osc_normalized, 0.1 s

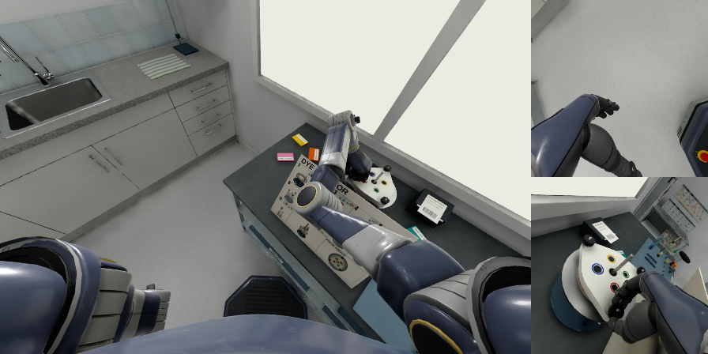R 537 -325 982, 0 0 -100, -55 -83 1, 19, tips 15 30 124, 24 64 125, 6 64 125, -10 43 56, -22 42 51. L 29 468 594, -38 -44 -81, -38 -72 57, 96, tips 15 12 123, 21 -106 124, 4 -106 125, -13 -107 122, -28 -104 102. Base. Camera 106 4 1570, 57 2 -82, 4 -100 0

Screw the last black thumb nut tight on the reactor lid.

[-0.003, -0.001, -0.003, 0.006, 0.002, 0.281, 0.54, 0.000, -0.007, 0.001, 0.000, 0.009, 0.001, 0.000, 0.008, 0.001, 0.000, 0.000, 0.000, 0.000, 0.000, 0.000, 0.000, 0.000, 0.000, 0.000, 0.000, 0.000, -1.00, 0.000, 0.000, 0.000, 0.000, 0.000, 0.000, 0.000, 0.000, 0.000, 0.000, 0.000, 0.000, 0.000, 0.000, 0.000, 0.000, 0.000, 0.000]
